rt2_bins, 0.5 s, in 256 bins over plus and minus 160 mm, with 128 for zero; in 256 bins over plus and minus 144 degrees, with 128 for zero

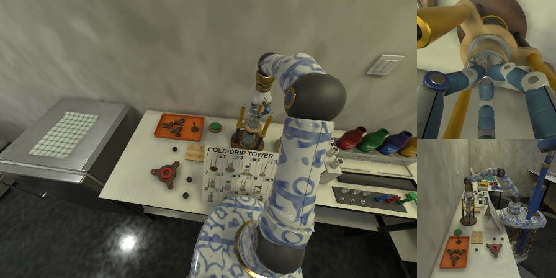R 584 9 240, 0 -7 -100, 30 95 -6, 7, tips 0 -11 146, 10 5 146, -11 6 146. Base. Head 8 53. Camera 13 161 775, 59 8 -80, 14 -99 0

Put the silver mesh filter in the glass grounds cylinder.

0 128 128 134 128 128 128 233 128 112 136 148 139 141 109 141 141 128 128 128 128 128
